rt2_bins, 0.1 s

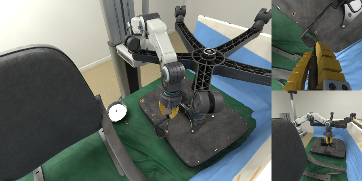R 612 -204 988, 7 -3 -100, 59 81 2, 16. Camera 837 -494 1549, -59 33 -74, 56 82 -9

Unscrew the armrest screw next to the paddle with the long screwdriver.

0 128 128 128 131 128 92 246
